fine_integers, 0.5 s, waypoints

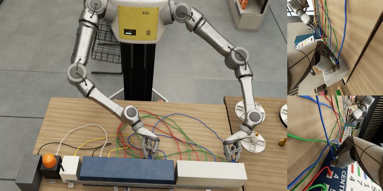R 764 92 50, 83 0 -56, 0 100 0, 1, tips 16 37 135, 18 61 137, 7 49 68, -11 47 60. L 766 495 51, 83 7 -55, 1 99 13, 1, tips 17 -38 134, 19 -62 134, 7 -49 67, -11 -46 60. Base. Camera 1385 49 1246, -65 0 -76, -3 100 3
76379,9168,5037,51,21645,-7,124,1628,3747,13534,1777,6128,13660,723,4853,6773,-1115,4720,5979,76581,49494,5103,855,21553,1393,119,1654,-3812,13375,1864,-6196,13443,676,-4907,6709,-1101,-4648,6005,0,0,0

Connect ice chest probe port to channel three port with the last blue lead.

78582,9071,4902,66,21645,-14,0,2131,7657,11719,2515,2359,11640,719,4823,6784,-1114,4728,5982,78793,49494,4885,849,21554,1412,0,2071,-7097,11838,2355,-3286,11917,670,-4917,6717,-1098,-4592,6028,-32,-11,3
